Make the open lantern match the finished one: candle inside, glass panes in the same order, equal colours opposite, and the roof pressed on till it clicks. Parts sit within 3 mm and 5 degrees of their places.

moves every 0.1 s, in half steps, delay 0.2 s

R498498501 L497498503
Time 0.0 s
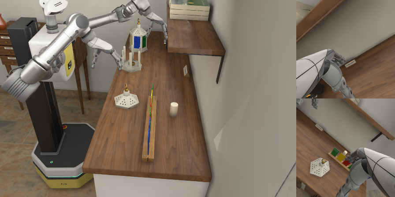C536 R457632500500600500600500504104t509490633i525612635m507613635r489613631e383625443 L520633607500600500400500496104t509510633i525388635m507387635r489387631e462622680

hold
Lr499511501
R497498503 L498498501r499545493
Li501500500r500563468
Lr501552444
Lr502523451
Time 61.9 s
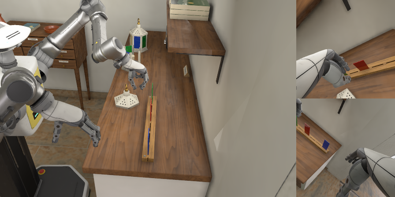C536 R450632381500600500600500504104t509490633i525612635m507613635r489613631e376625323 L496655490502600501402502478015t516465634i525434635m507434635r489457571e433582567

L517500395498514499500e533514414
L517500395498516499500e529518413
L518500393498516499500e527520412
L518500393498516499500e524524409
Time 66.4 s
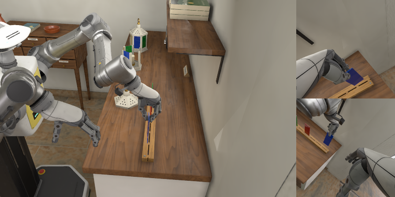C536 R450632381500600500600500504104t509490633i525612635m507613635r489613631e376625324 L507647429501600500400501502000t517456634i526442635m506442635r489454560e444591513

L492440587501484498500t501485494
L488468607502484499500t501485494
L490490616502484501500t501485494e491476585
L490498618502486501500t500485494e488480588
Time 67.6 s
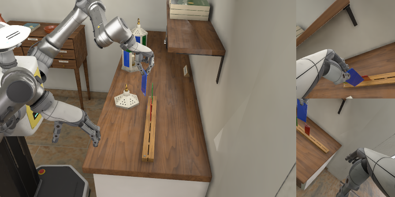C536 R450632381500600501600500504104t509490633i525612635m507613635r489613631e376625323 L502631489503600500405503470000t517456634i525442636m506442635r489453561e430576558

L488500617502486501500t500485494e466512576
L488500615502486501500t500485494e463516573
L488502615502486501500t500485494e462518568
L490500618500486500500t500485494e460520568
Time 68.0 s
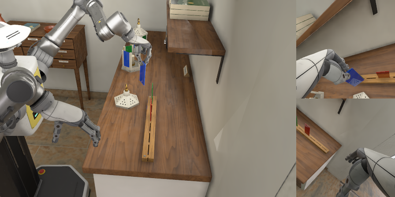C536 R450632381500600501600500504104t509490633i525612635m507613635r489613631e376625323 L500632514503600501408503461000t517456634i525442636m506443635r489453561e423577575

L490500618500486500500t500485494e459522565
L488502615502486501500t499485494e458524561
L488500615502486499500t499485494e459526557
L490500616502486499500t499485494e458528554
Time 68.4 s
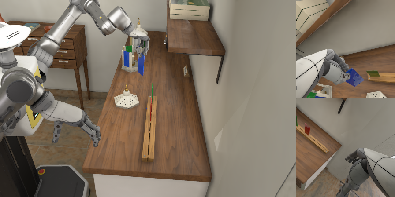C536 R450632381500600501600500504104t509490633i525612635m507613635r489613631e376625323 L498632538503600501412503452000t517457634i525442636m506443635r489453561e413581591

L488502615500484500500t499485494e459530551
L488502617500484500500t499485495e458530546
L490500616502486499500t499485495e459530542
L490500616502486499500t499485494e462530537
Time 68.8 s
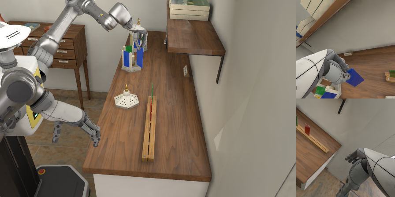C536 R450632381500600501600500504104t509490633i525612635m507613635r489613631e376626323 L495633562503600502418504443000t517457634i525442635m506443635r489453561e403587602

L488500615502486501500t499484494e464528533
L488500615502486501500t499484494e465528529
L488500615502486499500t499485494e470528527
L489500613502486499500t499485494e470526525
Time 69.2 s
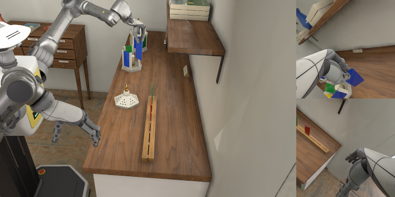C536 R450632381500600500600500504104t509490633i525612635m507613635r489613631e376625323 L493633586503600503424504435000t517457634i525442636m506443635r489453561e394594611

L489500613502486499500t499485494e474522520
L489502613502486499500t499485494e479522517
L491500614502486499500t498485494e482520513
L491500614501486498500t498485494e487516511
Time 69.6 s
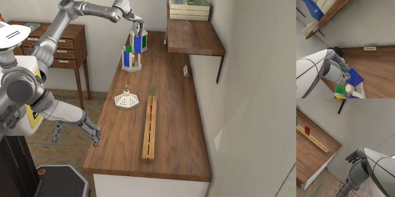C536 R450632381500600500600500504104t509490633i525612635m507613635r489613631e376625323 L491633610503600504431505428000t517457634i525442636m506443635r489453561e387599616

L490500609502486499500t498485494e491512508
L489500599502488499500t498485494
L491498574502492499500t498485494
L495496546502494499500t498485494m500506497
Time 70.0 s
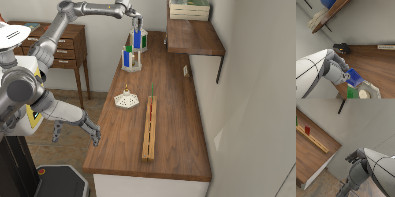C536 R450632381500600500600500504104t509490633i525612635m507613635r489613631e376625323 L489634634503600504439505421000t517457634i525442636m506443635r489453561e384603619

L496496520t498485494i498509496
L499498504t498485494
Lt498485494
Lt498485494i498508497
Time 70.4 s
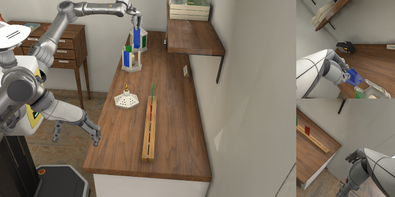C536 R450632381500600500600500504104t509490633i525612635m507613635r489613631e376625323 L488634643503600505441506419000t517457634i525443635m506443635r489453561e383604620

Lt498485495
Lt498485495
Lt498485494
Lt498485494
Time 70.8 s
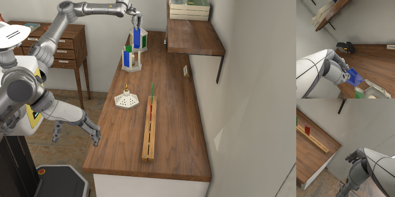C536 R450632381500600500600500504104t509490633i525612635m507613635r489613631e376625323 L489634643503600506441506419000t517457634i525442635m506443635r489453561e383604620

L497496497t498485494
L497496495t497485494
Lt497485494
Lt497485494i498509496
Lt497485494
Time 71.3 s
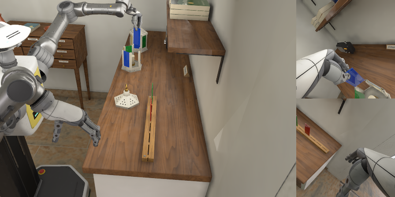C536 R450632381500600500600500504104t509490633i525612635m507613635r489613631e376625323 L489634642504600506441507419000t517457634i525442635m506443635r489453561e383604620

Lt497485494
L496502501498500499500t497485494
L496510501499502498500t497485495
L495516503499502498500t497485495
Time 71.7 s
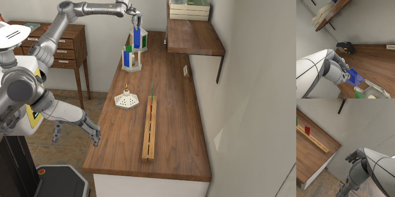C536 R450632381500600500600500504104t509490633i525612635m507613635r489613631e376625323 L489634642504600506441507419000t517457634i525442635m506443635r489453561e383604620

L495516503t497485494
L496516501t497485494
L497514497t497485494
L499510498t497485494
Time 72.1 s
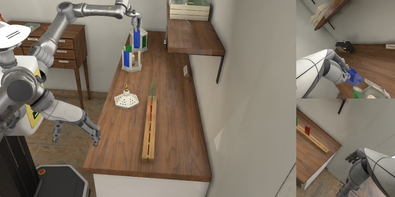C536 R450632381500600500600500504104t509490633i525612635m507613635r489613631e376625323 L488637643505600505441506420000t517457634i525442635m506443635r489453561e382606620

Lt497485494
Lt497485494
Lt496485494
Lt496485494
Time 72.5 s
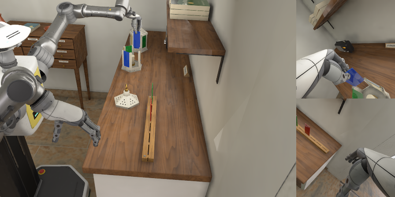C536 R450632381500600500600500504104t509490633i525612635m507613635r489613631e376625323 L488640642505600505441506420000t517457634i525442635m506443635r489453561e381606621

L496504499t496485494
L496520499t496485494
L498542499t496485494
L498560501t496485495
L498570501t496485495
L498576499t496485494
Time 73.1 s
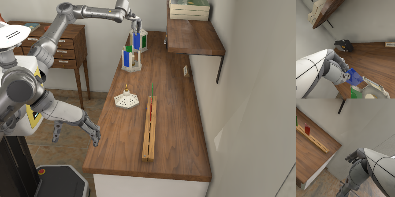C536 R450632381500600500600500504104t509490633i525612635m507613635r489613631e376625323 L488644642504600505441506420000t517457634i525442635m506443635r489453561e381608621

L498570499t496485494
L498560499t496485494e504504501
L498546499t496485494
L498530499t496485494
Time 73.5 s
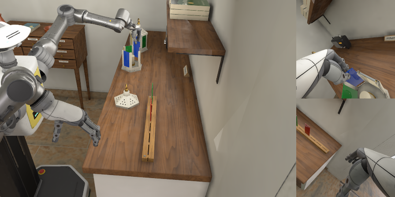C536 R450632381500600500600500504104t509490633i525612635m507613635r489613631e376625323 L488659642504600505441506420000t517457634i525442635m506443635r489453561e380611623

L496518499t496485494i499508497
Lt496485494
L498500499t495485494
Lt495485494
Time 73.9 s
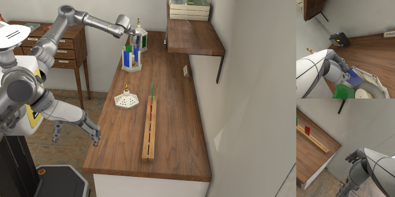C536 R450632381500600500600500504104t509490633i525612635m507613635r489613631e376625323 L488667642504600505441506420000t517457634i525442635m506443635r489453561e380611623

Lt495485495
Lt497492497i499504498m500503498
L498498499t500499500i500501500m500501500
Lt500501500i500499500m500499500
L498496499
L498486499t500501500i500499500m500499500
L498466499i500499500m500499500
L499444498500504500500t499504500i500496500m500496500
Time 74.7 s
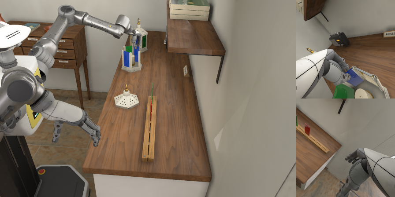C536 R450632381500600500600500504104t509490633i525612635m507613635r489613631e376625323 L488667642504600504441506420002t517459634i526441635m507441635r489453561e380611623

L498426493500512500500t499506500i500493500m500493500r500502505
L501430475499518502500r500501506
L506456448498520501500i499497500m500496500r500501506
L514480421498522501500r500501505
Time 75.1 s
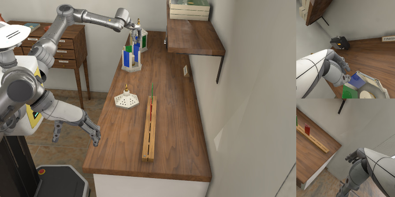C536 R450632381500600500600500504104t509490633i525612635m507613635r489613631e376625323 L488655641505600504436506423012t516463634i526435635m507436635r489455563e379610623

L520496402499524502500r500502504e517484490
L520502391499524502500r500501503e522480488
L520502387500524500500e527482487
L520504387498524501500r500500501e531482486
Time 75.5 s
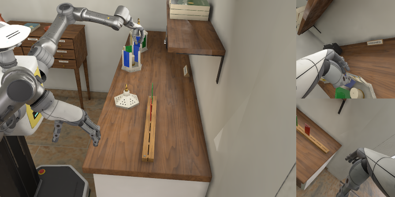C536 R450632381500600500600500504104t509490633i525612635m507613635r489613631e376625323 L492652624504600503425505434015t516465634i525434635m507433635r489456570e381608622

L519504389498524501500e536482483
L521504390498526501500e541480480
L521504390498526501500e544480477
L521504390498524501500e546480476
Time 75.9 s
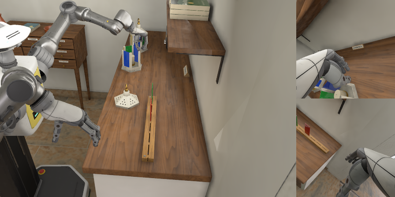C536 R450632381500600500600500504104t509490633i525612635m507613635r489613631e376625323 L497653601504600502414504449015t516465634i525434635m507433635r489457571e387604619

L519504389499524502500e549480472
L519502389500524500500e553478467
L518504391498524499500e554480465
L520504391498524501500e555482461
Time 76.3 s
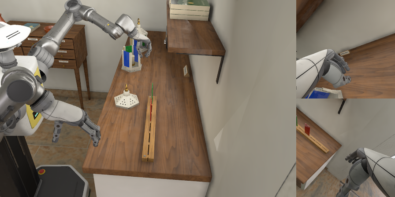C536 R450632381500600500600500504104t509490633i525612635m507613635r489613631e376625323 L502654577502600501407503465015t516465634i525434635m507433635r489457571e396600614

L520504391498524501500e558484458
L521502390498524501500e559484454
L518502391500524500500e557486452
L518502391500526500500e558488448
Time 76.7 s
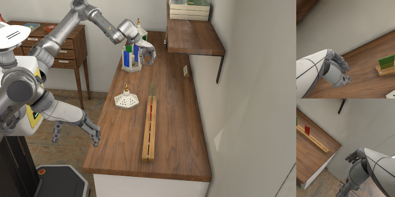C536 R450632381500600500600500504104t509490633i525612635m507613635r489613631e376625323 L507655554502600500402502481015t516465634i525434635m507433635r489457571e408596606

L518502391498526499500e557490446
L518510399498522501500e557496446
L515526417498518499500e550506454
L510538443498514499500
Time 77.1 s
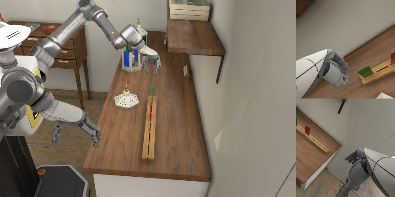C536 R450632381500600500600500504104t509490633i525612635m507613635r489613631e376625323 L511656531501600500400501499015t516465634i525434635m507433635r489457571e420593595

L503538474
L500528494498502499500
hold
L497502503
